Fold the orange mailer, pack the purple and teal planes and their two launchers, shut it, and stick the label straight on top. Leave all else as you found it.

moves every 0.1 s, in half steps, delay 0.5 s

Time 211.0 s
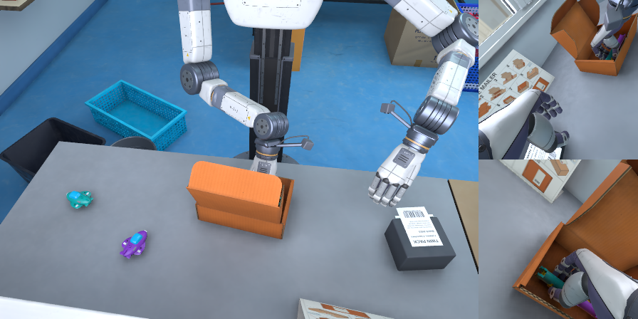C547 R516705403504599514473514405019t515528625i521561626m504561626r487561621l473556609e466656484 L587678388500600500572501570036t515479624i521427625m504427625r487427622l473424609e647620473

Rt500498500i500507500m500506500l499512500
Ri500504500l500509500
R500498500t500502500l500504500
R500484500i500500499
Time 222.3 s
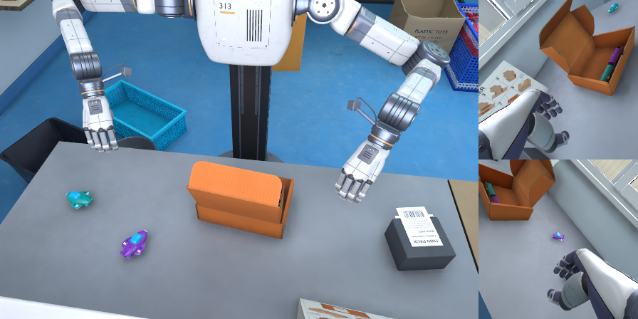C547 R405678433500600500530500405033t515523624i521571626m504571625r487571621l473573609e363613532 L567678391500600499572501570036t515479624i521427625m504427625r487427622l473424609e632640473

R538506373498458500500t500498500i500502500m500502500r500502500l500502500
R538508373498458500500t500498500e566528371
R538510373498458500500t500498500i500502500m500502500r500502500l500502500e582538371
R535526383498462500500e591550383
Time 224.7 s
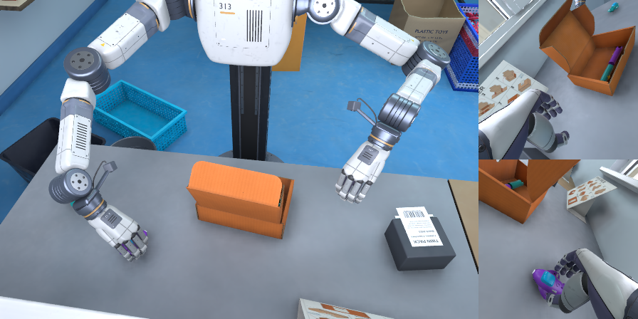C547 R426704367500600500589500454046t515517624i521577626m503578626r487578621l473580609e397629452 L567678391500600500572501570036t515479624i521427625m504427625r487427622l473424609e632640473

Ri500494500m500494500r500495500l500495500
Rt500505500i500494500m500499500r500495500l500495500
Rt500505500i500494500r500495500l499495500
Rt500501500i500498500m500499500r500494500l499494500
Rt501506499i499495499m500497499l500496500
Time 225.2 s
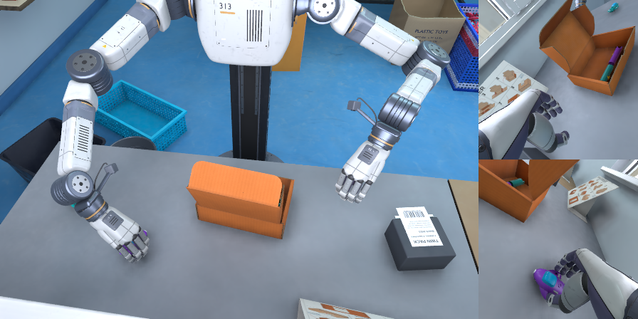C547 R426705367500600500589500454045t515517625i521576626m504577626r487577622l473579609e399630451 L567678391500600500572501570036t515479624i521427625m504427625r487427622l473424609e632640473

Rt501511498i499492498m500495499
Rt501515496i499490497m500495498
Rt501514497
R498502500
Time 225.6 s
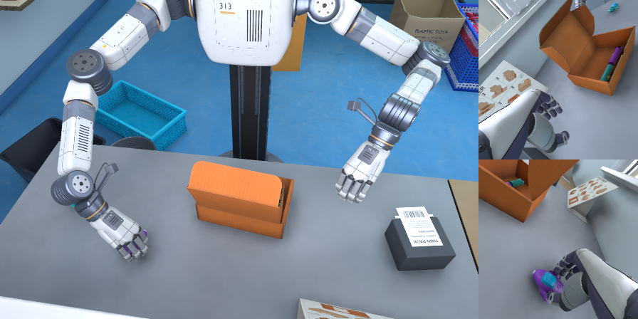C547 R426705367500600500589500454037t515520625i522571626m504574626r487570622l473571609e399630451 L567678391500600500572501570036t515479624i521427625m504427625r487427622l473424609e632640473

R498490500
R498474500e488476503
R498448500
R500434500
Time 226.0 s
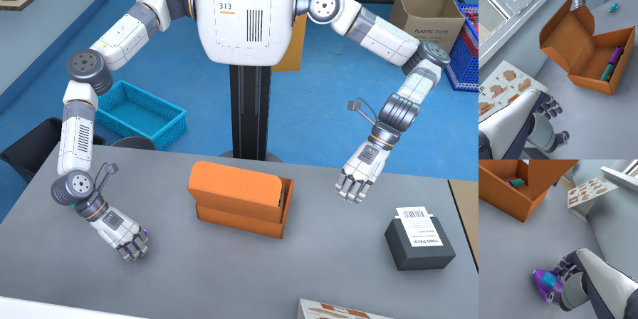C547 R426705367500600500589500454035t515522624i521571626m504574626r487566621l473568609e399630451 L567678391500600500572501570036t515479624i521427625m504427625r487427622l473424609e632640473

R500450500
R500478500
hold
hold
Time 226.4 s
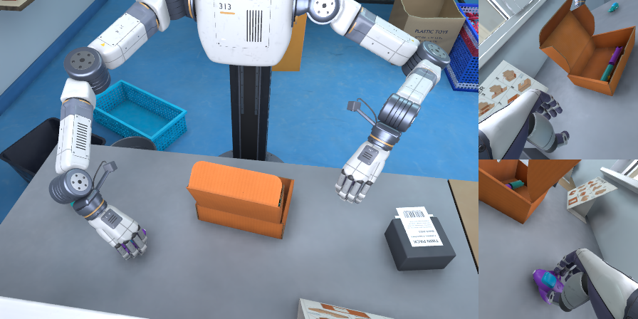C547 R426702367500600500589500454035t515522624i521571626m504574625r487566621l473568609e398628452 L567678391500600500572501570036t515479624i521427625m504427625r487427622l473424609e632640473

hold
R509454511500506500500
R518416527500514500500e450436532
R534418552500528502500e432416555
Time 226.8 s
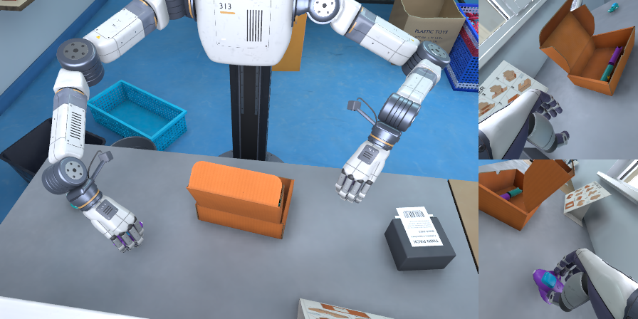C547 R426694367500600500589500454035t515522624i521571626m504574625r487566621l473568609e395623453 L567678391500600500572501570036t515479624i521427625m504427625r487427622l473424609e632640473

R548460577500538500500e438426559 Le500500500
R557488584500542500500
R552494574500540498500
R549498566502536498500
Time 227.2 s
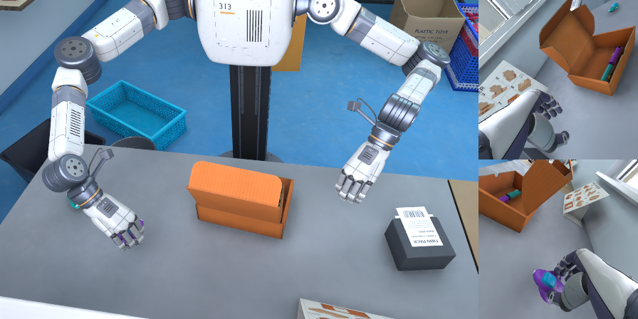C547 R427690368500600500588500452035t515522624i521571626m504574625r487566621l473567609e394622453 L567678391500600500572501570036t515479624i521427625m504427625r487427622l473424609e632640473

R545498565502534498500
R545500565502532498500e495464514
R545498565502534498500e485504519
R545500565502536500500e474544524
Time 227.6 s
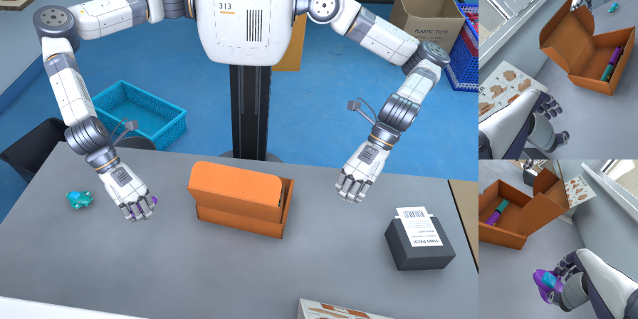C547 R435682382499600500573501432035t515522624i521571626m504574625r487566621l473567609e382607464 L567678391499600500572501570036t515479624i521427625m504427625r487427622l473424609e632640473

R548498571500540500500e483554515
R559498588500548500500
R574498599500556500500t501514497i500489498m500495499r500499500l500499500
R586494598498562502500t500506499i500496500m500496500r500497500l500497500
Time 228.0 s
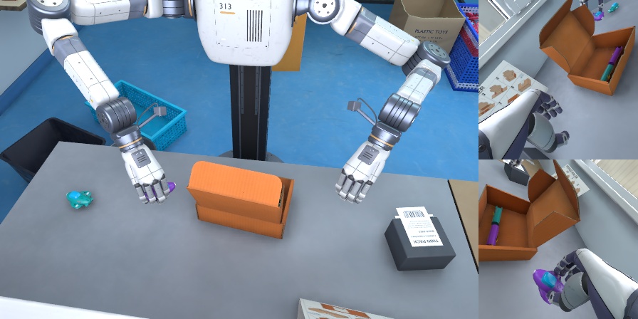C547 R444681394500600500557500418035t515522624i521571626m504574625r487566621l473567609e380595467 L567678391499600500572501570036t515479624i521427625m504427625r487427622l473424609e632640473

R600496575498562504500t499494503i501502502m500499502r500497500
R597496535500550504500t499495503i500500502m500498502r500495500l500495500e612524389
R563500505502528504500t499498502i500498501m500496501r500495500l500495500e581506426
Rt500503501i500495500m500494500r500495500l500495500e538496469
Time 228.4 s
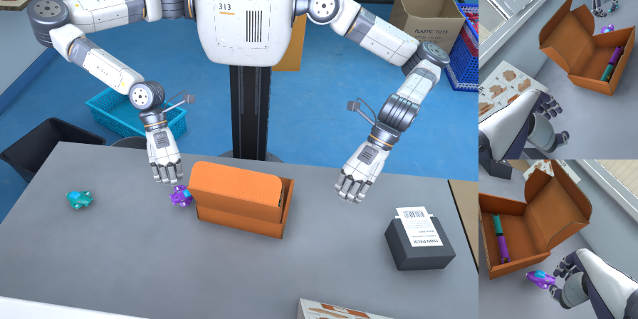C547 R454681410500600501531501405017t516533622i520562624m504569624r487566621l473567609e377604470 L567678391500600500572501570036t515479624i521427625m504427625r487427622l473424609e632640473

R500502500t500505500i500494500m500494500r500495500l500495500
Rt500505500i500494500m500494500r500495500l500495500
Rt500506500i500494500m500494500r500495500l500495500
Rt500505500i500495500m500494500r500495500l500496500
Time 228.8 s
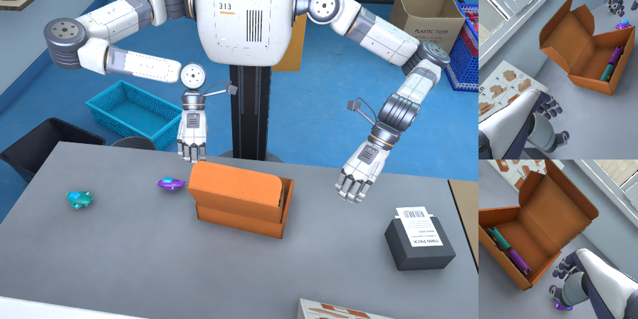C547 R472680422499600500495500400018t515531624i521562626m504567626r487561622l473563609e390611455 L567678391500600500572500570036t515479624i521427625m504427625r487427622l473424609e632640473

R496504500500498500500t500493500i500506500m500506500r501508500l500507500
R470514500500488500500t500479500i500520500m500515500r500522500l500521500
R442526498500476498500t500478500i500522500m500521500l498522500
R426532498500470498500i500515499m500514499r500512500l500515500
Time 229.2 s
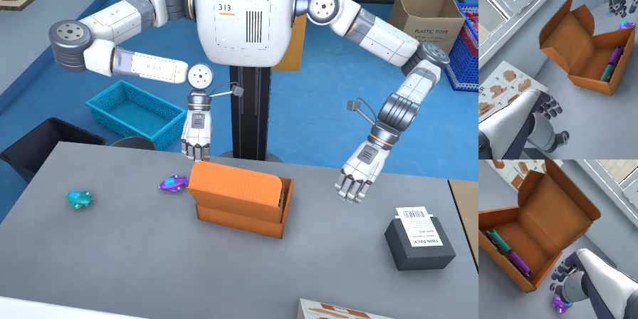C547 R473680422498600501493500400006t515536625i521554626m504559626r487555622l473556609e395610451 L567678391500600500572501570036t515479624i521427625m504427625r487427622l473424609e632641473

R424534498500468498500i500509499r500507500l500508500e424500584
R426534500500468498500e434496583
R428534498500470498500m500501500e444498581
R436530497500474498500e455500570
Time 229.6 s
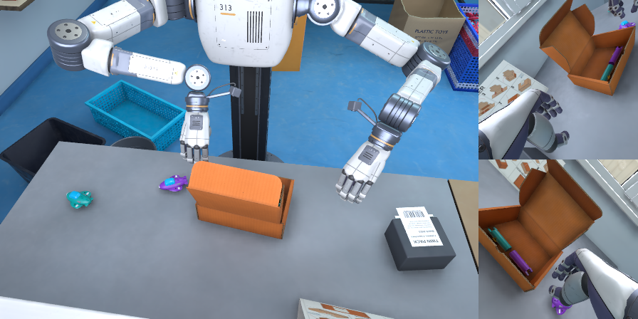C547 R470682421498600501498501400025t515526625i521564626m504567626r487567622l472568610e393610453 L567678391499600500572501570036t515479624i521427625m504427625r487427622l473424609e632641473

R446524498500478498500e466496555
R468514498e482496531
Re493498513
hold
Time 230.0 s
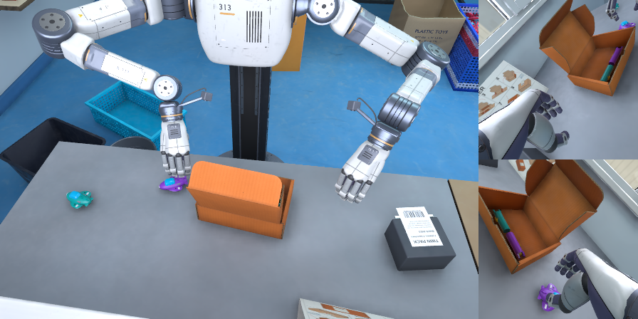C547 R455688421499600500519501402046t515516625i521577625m504577625r487577622l472580610e378611468 L567678391499600500572501570036t515479624i521427625m504427625r487427622l473424609e632641473

hold
R500504500
R500522500500502500500
R500542498500506500500
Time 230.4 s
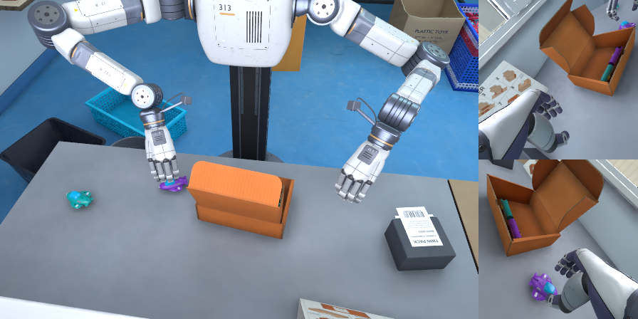C547 R446692421500600500531500405047t515516625i521578625m504577625r487578622l472580610e371610479 L567678391500600500572501570036t515479624i521427625m504427625r487427622l473424609e632641473

R500554498500508500500
R500552498500508500500
R500542500
R500530500500504500500e504516494
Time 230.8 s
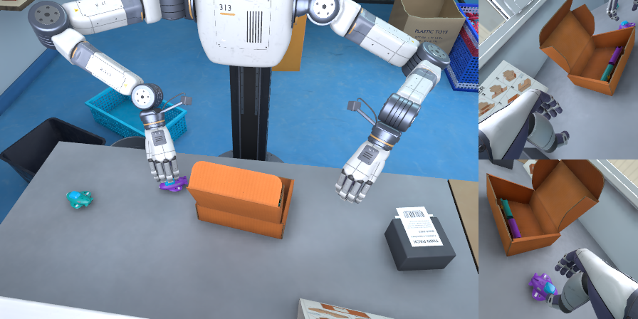C547 R447693421500600500531500405047t515516625i521578625m504577625r487578622l472580610e371610479 L567678391500600500572501570036t515479624i521427625m504427625r487427622l473424609e632641473

R500516500e502506496
Re502500496
hold
R500500500t500506499i500495500m500495500r500495500l500497500
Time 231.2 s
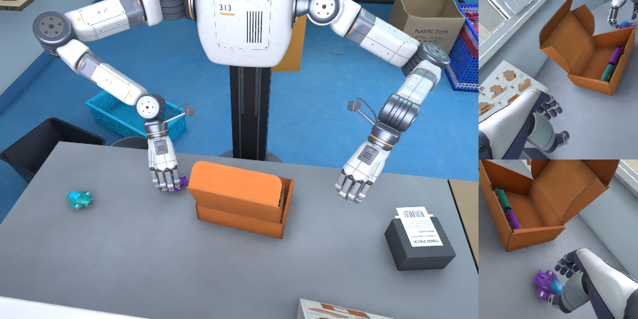C547 R447702420500600500527500404047t515516625i521578625m504577625r487578622l472580610e372616477 L567678391500600500572501570036t515479624i521427625m504427625r487427622l473424609e632641473

hold
Rt500506500i500495500m500495500r500495500l500497500
Rt500503500i500499500m501500500r500496500l500494500
Rt501508499i500496499m500499499
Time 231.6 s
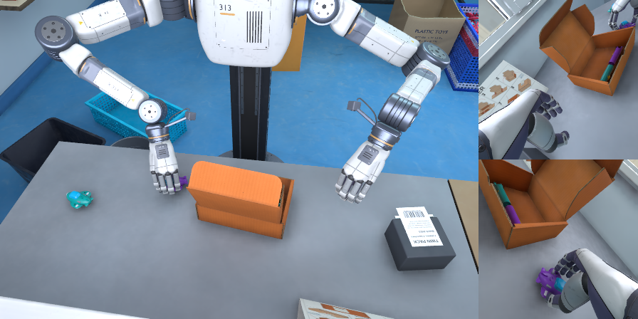C547 R446705420500600500525500403047t515516625i521578625m504577625r487578622l472580610e373619476 L567678391500600500572501570036t515479624i521427625m504427625r487427622l473424609e632641473

Rt501514497i500494499m500498499
Rt501515497i500492499m500497499
Ri499492499
R500498500
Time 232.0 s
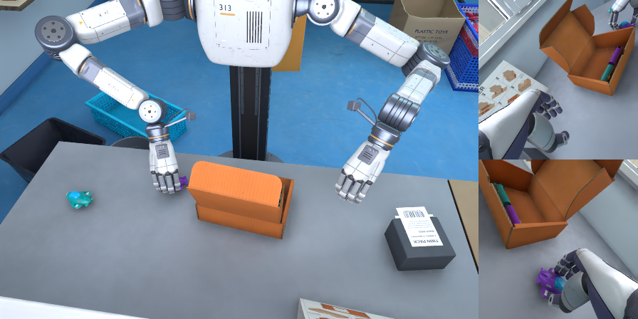C547 R446705420500600500525500403042t515518625i521575626m504574625r487572622l472577610e373619476 L567678391500600500572501570036t515479624i521427625m504427625r487427622l473424609e632641473

R500486500
R500470500
R500448500
R500438500
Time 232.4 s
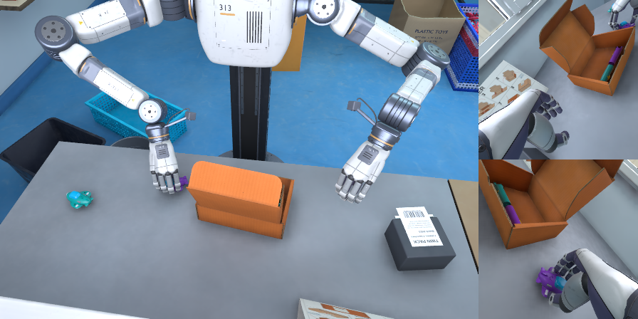C547 R446705420500600500525500403041t514520624i522577626m504575625r487570622l472572610e373619476 L567678391500600500572501570036t515479624i521427625m504427625r487427622l473424609e632641473

R500452500
R500478500
hold
hold
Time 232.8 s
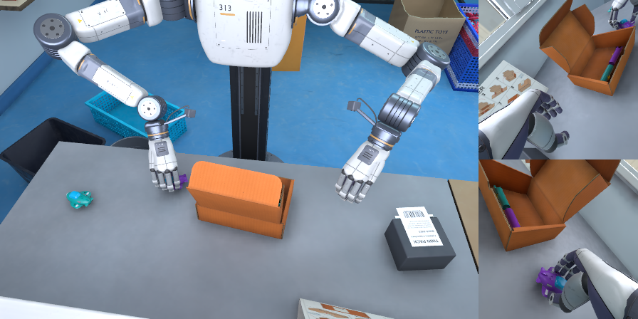C547 R446702420500600500525500403041t514520624i521577626m504575625r487570622l472572610e373617477 L567678391500600500572501570036t515479624i521427625m504427625r487427622l473424609e632641473

hold
R516454505500510500500e505478488
R539414509500524500500e516460471
R580416518500546500500e554472416
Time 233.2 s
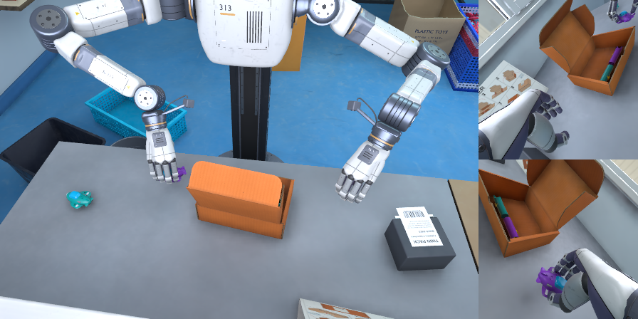C547 R447694420500600500525500403041t514520624i521577626m504575625r487570622l472572610e372613479 L567678391500600500572501570036t515479624i521427625m504427625r487427622l473424609e632641473

R614454521500562502500e604502360
R639482503500560504500e650518332
R645492479501548508500e675520344
R639500455501532510500e671522381
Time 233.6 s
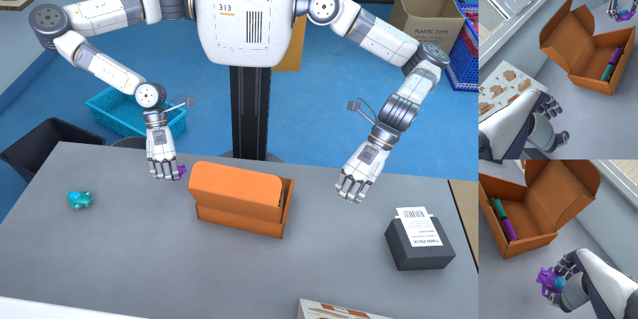C547 R447692420500600501524501403041t514520624i521577626m504575625r487570622l472572610e372612478 L567678391500600500572501570036t515479624i521427625m504427625r487427622l473424609e632641473

R624510438501520510500e656520416
R582538420500512506500e605530454
R535570407e561540479
R498584418500502500500e522542496
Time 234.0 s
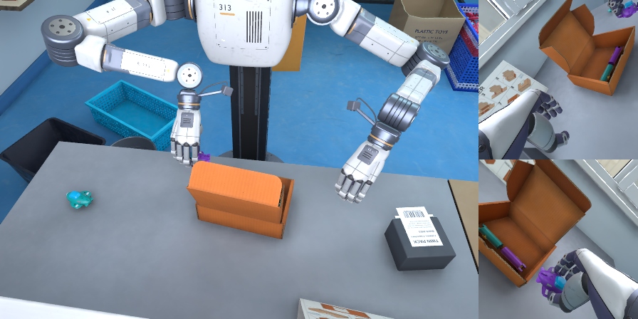C547 R469680422499600500486500401041t514520624i521577626m504575625r487570622l472572610e388610457 L567678391500600500572500570036t515479624i521427625m504427625r487427622l473424609e632641473

R485586441e510544501
R489568467e504538504
R495554486e502532504
R498540498e506522502
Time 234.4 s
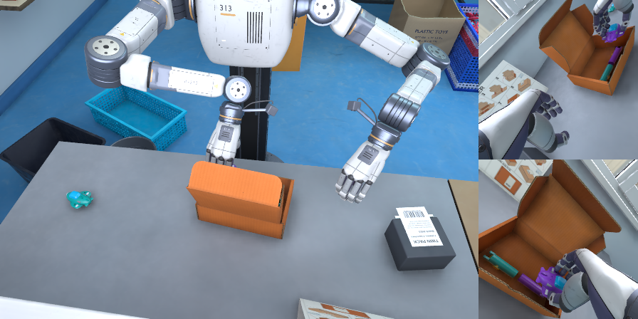C547 R490685410493600502473500404041t514520624i521577626m504575625r487570622l472572610e418614439 L567678391500600500572501570036t515479624i521427625m504427625r487427622l473424609e632641473

R498528500
R498516500t502509499i500494499m500498500r500502500l500502500
Rt501501500i500498500m500501500r500506500l500506500
Rt501496500i500501500m500503500r500508500l500508500
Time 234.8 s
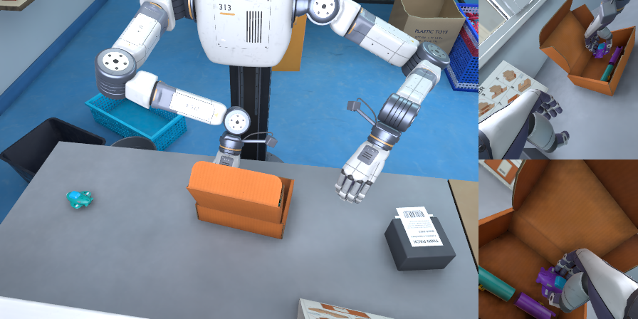C547 R488699399493600502472500404041t514520624i521577626m504575625r487570622l472572610e421622438 L567678391500600500572501570036t515479624i521427625m504427625r487427622l473424609e632641473

Rt500495500m500504500r500507500
Rt500495500
hold
Rt500499500
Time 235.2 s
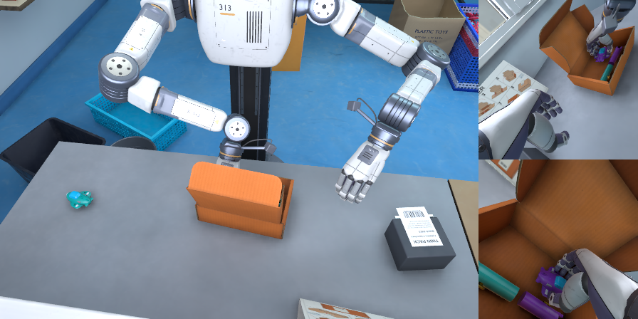C547 R488704399493600502473500404041t514520624i521577626m504575625r487571622l472573610e422625439 L567678391500600500572501570036t515479624i521427625m504427625r487427622l473424609e632641473

R500498500
R500486500
R500466502
R505434516
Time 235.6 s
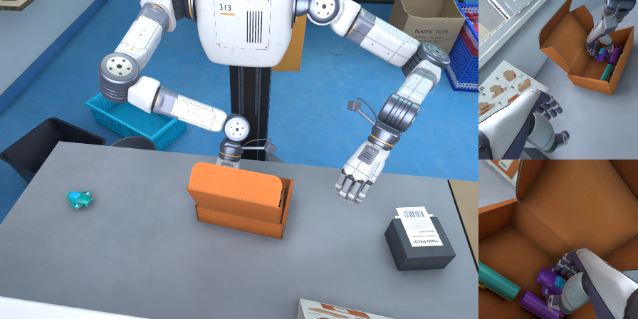C547 R488704399493600502473500404048t515515624i521578626m504578625r487579622l472580610e422625439 L567678391500600500572501570036t515479624i521427625m504427625r487427622l473424609e632641473

R511410537e490452497
R521410569e500450494
R519428591t500501500
R473454588500502498500
R415470573500502494500e405484539
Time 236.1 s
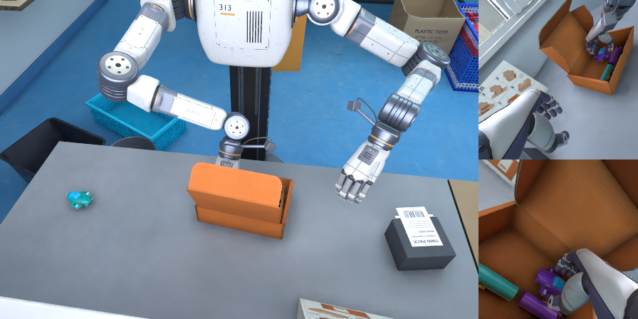C547 R488702399493600502472500404049t515515624i521578626m504579625r487579622l472580610e421624439 L567678391500600500572501570036t515479624i521427625m504427625r487427622l473424609e632641473

R374484556499502492500e367482564
R363488547499502492500m500499500r500499500e360478583
R362492527500504494500e361482601
R364494506e372482612
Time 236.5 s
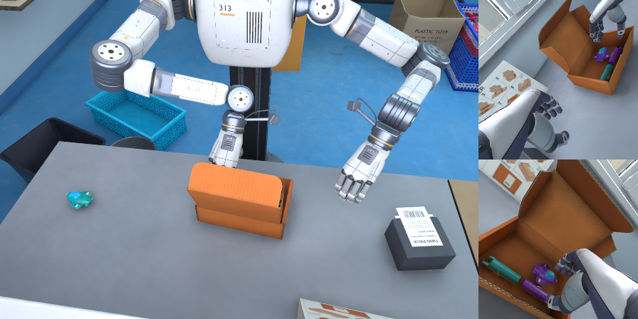C547 R491686410494600501473499404048t515515624i521578626m504579625r487579622l472580610e420616438 L567678391500600500572501570036t515479624i521427625m504427625r487427622l473424609e632641473

R363498488e387482621
R362500478500502500500e407484621
R359500471500504500500e421490622
R359502471e437492617
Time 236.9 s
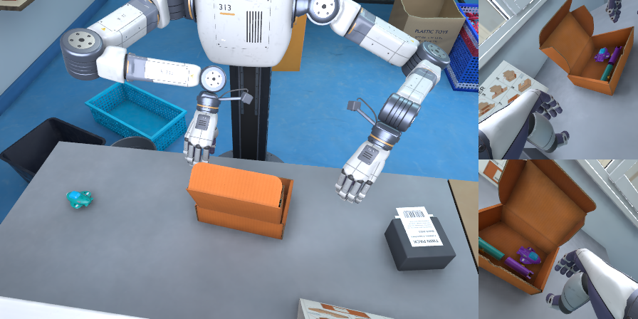C547 R471681422498600500471500404048t515516624i521578626m504578625r487579622l472580610e399612448 L567678391499600500572501570036t515479624i521427625m504427625r487427622l473424609e632641473

R363502470500502500500e452498608
R363500470500502500500e465496595
R363502470500504500500
R361500470
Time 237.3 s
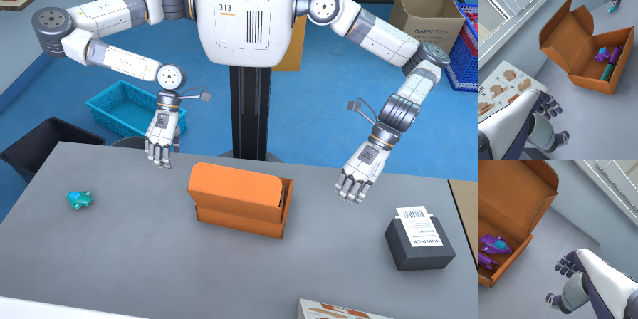C547 R445680421500600500470500405047t515516624i521578626m504578625r487578622l472580610e376609471 L567678391499600500572501570036t515479624i521427625m504427625r487427622l473424609e632641473

R363502470
R365504470498504500500
R373524472
R388544476
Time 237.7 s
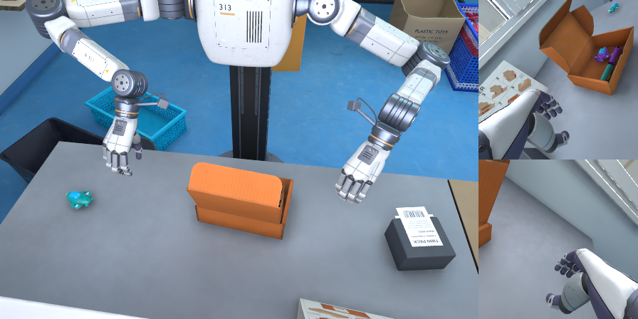C547 R419681416500600500468500405047t515516624i521578626m504578625r487578622l472580610e366608492 L567678391499600500572501570036t515479624i521427625m504427625r487427622l473424609e632641473

R431556485e501506490 Le502500500
R471554494
R498536498
hold
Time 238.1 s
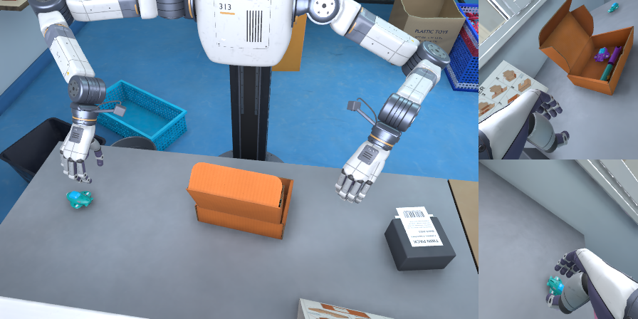C547 R392681410501600500467500406047t515516624i521578626m504578625r487578622l472580610e363609504 L567678391499600500572501570036t515479624i521427625m504427625r487427622l473424609e632640473

hold
hold
R502522500500502500500
R502542500500504500500
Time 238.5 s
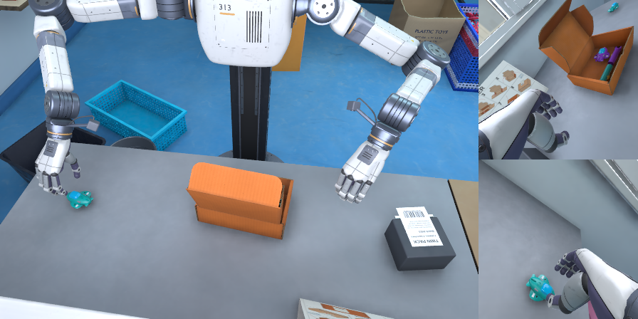C547 R377690406501600500466500406047t515516624i521578626m504578625r487578622l472580610e363610503 L567678391500600500572501570036t515479624i521427625m504427625r487427622l473424609e632640473

R504554500
R502552500500504500500
R504542500500504500500
R502532500
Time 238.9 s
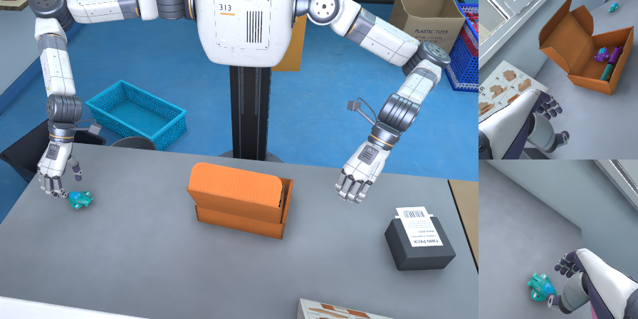C547 R377692406500600500465500406047t515516624i521578626m504578625r487578622l472580610e363611503 L567678391500600500572501570036t515479624i521427625m504427625r487427622l473424609e632640473

R500516500
hold
R500500500
Rt500505500i500494500m500495500r500495500l500497500
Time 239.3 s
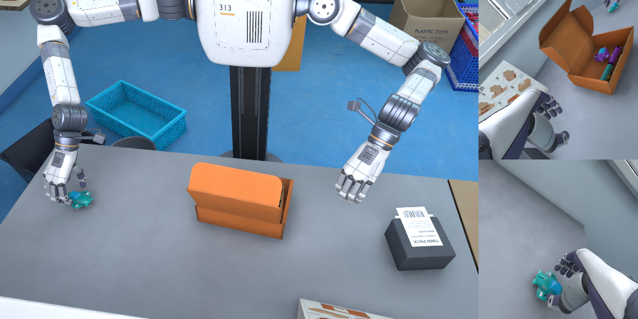C547 R377701406500600500464500407047t515516624i521578626m504578625r487578622l472580610e364613499 L567678391500600500572501570036t515479624i521427625m504427625r487427622l473424609e632640473

hold
Rt500505500i500494500m500495500r500494500l500497500
Rt501503500i499497500m500499500r500494500l500493500
Rt501509499i499495499m500499499
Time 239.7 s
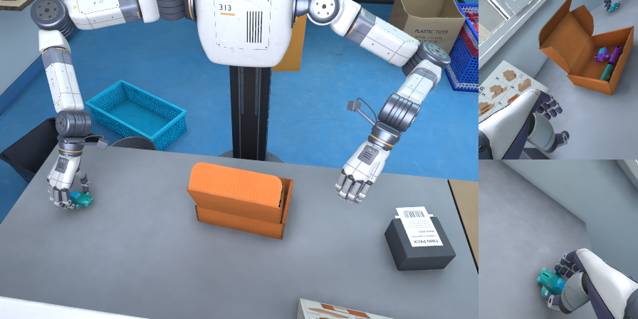C547 R378705406500600500462500407047t515516624i521578626m504578625r487578622l472580610e364615498 L567678391500600500572501570036t515479624i521427625m504427625r487427622l473424609e632640473

Rt502515498i499492498m500497499
Rt502516497
hold
R500498500
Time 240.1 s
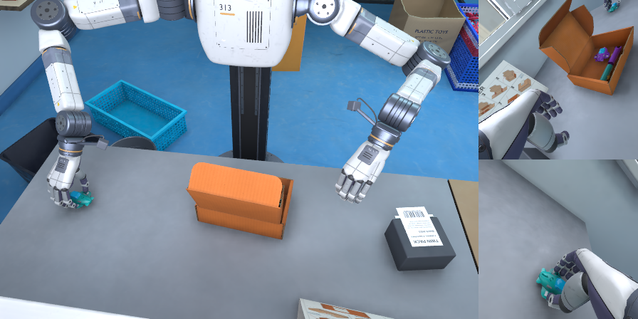C547 R378705406500600500462500407043t514517625i522574626m504574626r487572622l472577610e364615498 L567678391500600500572501570036t515479624i521427625m504427625r487427622l473424609e632640473

R500488500
R500472500
R500448500
R500436500e493474519
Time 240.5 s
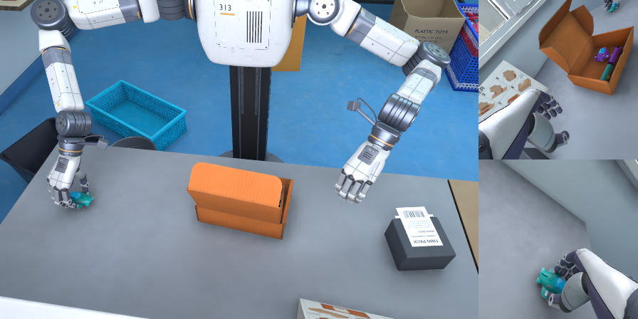C547 R378705406500600500462500407042t514518625i521575626m503574625r487569622l472571610e364615498 L567678391500600500572501570036t515479624i521427625m504427625r487427622l473424609e632640473

R500450500e497482514
Re498490504
hold
hold
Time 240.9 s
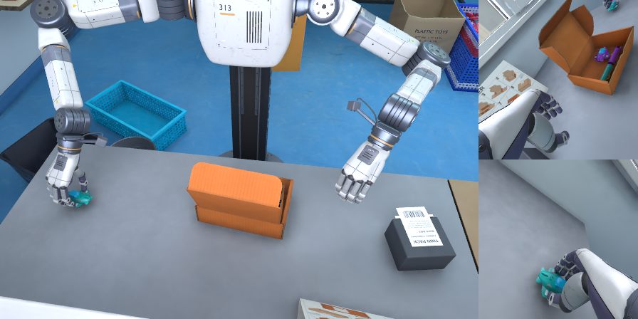C547 R378702406500600500462500407041t514519624i521576626m503575625r487569622l472571610e364614499 L567678391500600500572501570036t515479624i521427625m504427625r487427622l473424609e632640473

hold
R516454503
R539414509
R579416516500498500500
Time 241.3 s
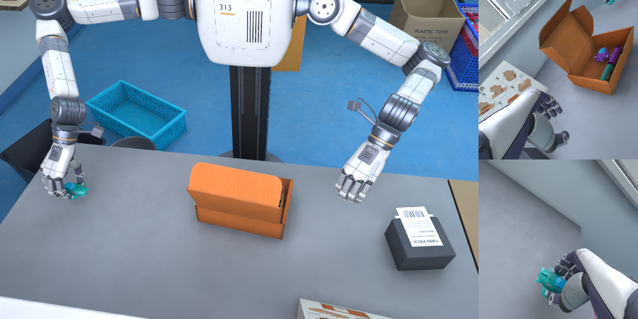C547 R378694407500600500462500407041t514519624i521576626m503575625r487569622l472571610e363611502 L567678391500600500572501570036t515479624i521427625m504427625r487427622l473424609e632640473

R614460527
R637490530502496500500e509494461
R641498529500496500500e512494447
R638498528500494500500e517494435
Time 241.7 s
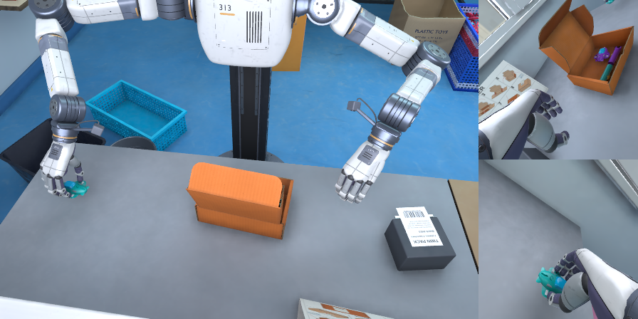C547 R379689407500600500462500407041t514519624i521576626m503575625r487569622l472571610e363611502 L567678391500600500572501570036t515479624i521427625m504427625r487427622l473424609e632640473

R639498532e522498422
R641498531502496500500e533500407 Le498502500
R643498529502496500500e546502392
R639500530502496500500e558506387
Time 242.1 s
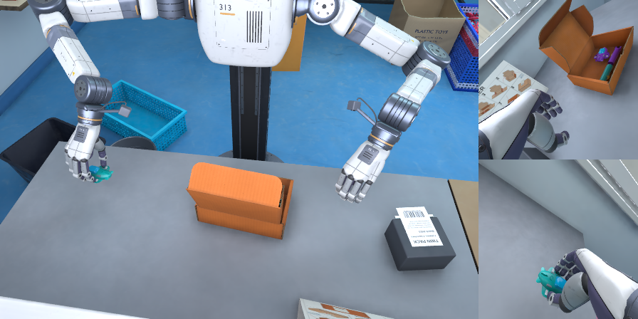C547 R401681412500600500464500407041t514519624i521576626m503574625r487569622l472571610e363609502 L567678391500600500572501570036t515479624i521427625m504427625r487427622l473424609e632640473

R641498529500496500500e569510382
R641498529500496500500e585512379
R640498521500496500500e603512380
R641498505502496500500e616514387
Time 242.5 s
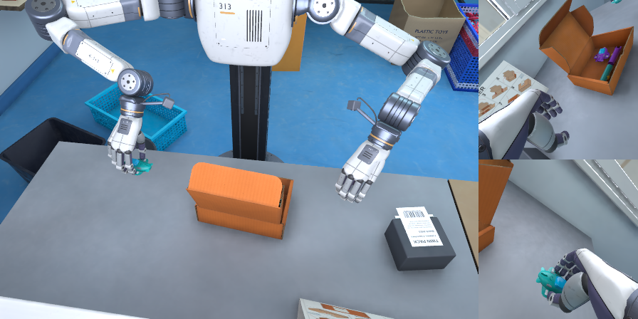C547 R425681417500600500466500406041t514519624i521576626m503574625r487569622l472571610e368608487 L567678391500600500572501570036t515479624i521427625m504427625r487427622l473424609e632640473

R641498485e627514398
R640498467500496498500e630516416
R635498458e629514432
R633498452e624508444
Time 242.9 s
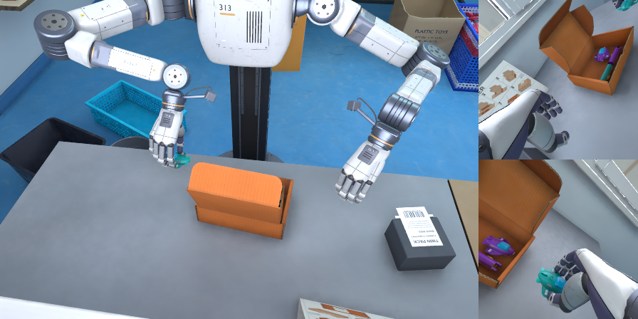C547 R455680423500600500469500405041t514519624i521576626m503574625r487569622l472571610e381610465 L567678391500600500572500570036t515479624i521427625m504427625r487427622l473424609e632641473

R633500450500498500500
R630502444
R620512437e615516479
R576544424e578528492
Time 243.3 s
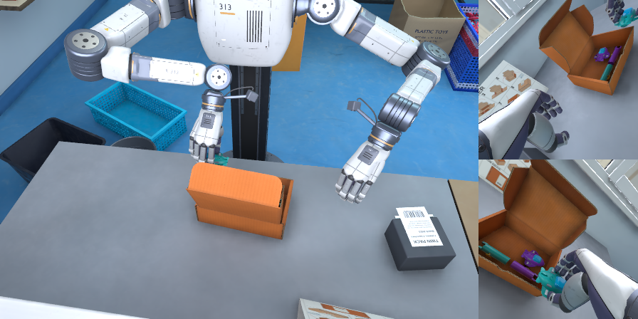C547 R482680420500600500471500404041t514519624i521576626m503574625r487569622l472571610e405613444 L567678391500600500572500570036t515479624i521427625m504427625r487427622l473424609e632640473

R529570412e544534499
R496588420e514552505
R485582439498498498500e499568510
R487570467e495564512
